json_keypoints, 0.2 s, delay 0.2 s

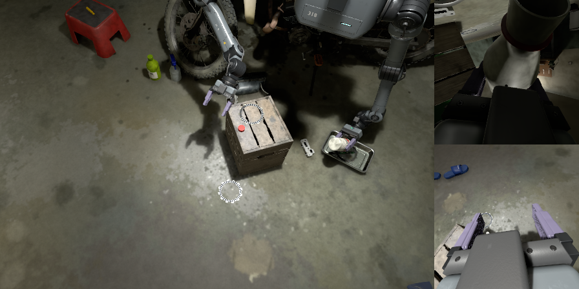R 455 -332 440, 81 -14 -58, -17 -98 0, 94. L 219 304 163, 93 -32 -18, 36 82 43, 69. Base. Camera 1149 5 1613, -40 -19 -90, -42 91 0
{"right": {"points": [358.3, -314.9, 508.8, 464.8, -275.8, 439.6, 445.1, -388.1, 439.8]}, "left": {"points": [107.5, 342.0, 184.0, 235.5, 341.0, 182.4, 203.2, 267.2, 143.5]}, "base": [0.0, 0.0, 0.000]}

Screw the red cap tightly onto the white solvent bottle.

{"right": {"points": [358.2, -315.0, 508.8, 464.6, -276.0, 439.5, 444.9, -388.3, 439.8]}, "left": {"points": [106.4, 342.2, 183.3, 232.9, 337.2, 180.1, 203.6, 270.5, 145.4]}, "base": [0.0, 0.1, 0.000]}
